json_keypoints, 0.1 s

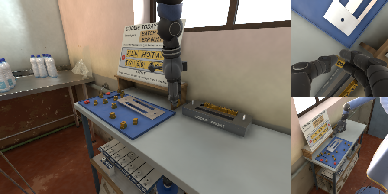R 741 -257 97, 23 5 -97, 75 63 21, 6, tips 0 -15 176, 15 9 175, -15 17 178. Base. Camera 313 -606 320, 58 73 -36, 78 -63 -2
{"arm": {"points": [712.9, -263.7, 213.4, 730.9, -265.5, 94.1, 750.5, -249.0, 99.6], "thumb": [0.0, -15.4, 175.8], "index": [15.2, 9.3, 175.4], "middle": [-15.2, 17.2, 178.0]}, "base": [0.0, 0.0, 0.000]}

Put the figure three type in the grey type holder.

{"arm": {"points": [766.1, -274.3, 212.8, 787.3, -276.1, 94.3, 803.0, -264.6, 98.6], "thumb": [0.0, -9.0, 173.1], "index": [15.2, 9.5, 175.3], "middle": [-15.2, 8.4, 175.0]}, "base": [0.0, 0.1, 0.000]}
